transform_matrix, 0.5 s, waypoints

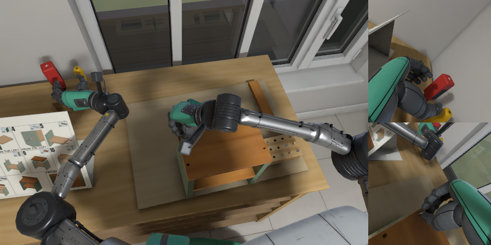R 398 205 267, 0 0 -100, 60 80 0, 1, tips 15 39 124, 24 55 125, 6 53 125, -10 40 64, -21 39 58. L 569 594 233, 81 53 -24, 55 -83 0, 54, tips 15 -12 124, 21 -81 126, 4 -82 126, -13 -82 122, -28 -84 110. Base. Camera 78 174 880, 50 4 -87, 9 -100 1
right matrix: -0.800 0.600 -0.003 0.398 0.600 0.800 -0.001 0.205 0.002 -0.002 -1.000 0.267; gripper: 0.001; thumb: 0.015 0.039 0.124; index: 0.024 0.055 0.125; middle: 0.006 0.053 0.125; ring: -0.010 0.040 0.064; little: -0.021 0.039 0.058
left matrix: 0.203 0.552 0.809 0.569 0.137 -0.834 0.534 0.594 0.970 0.002 -0.245 0.233; gripper: 0.054; thumb: 0.015 -0.012 0.124; index: 0.021 -0.081 0.126; middle: 0.004 -0.082 0.126; ring: -0.013 -0.082 0.122; little: -0.028 -0.084 0.110
base: 0.000 0.000 0.000

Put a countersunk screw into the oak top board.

right matrix: -0.800 0.600 -0.003 0.396 0.600 0.800 -0.001 0.205 0.002 -0.002 -1.000 0.255; gripper: 0.000; ring: -0.010 0.040 0.065
left thumb: 0.015 -0.012 0.125; index: 0.021 -0.082 0.125
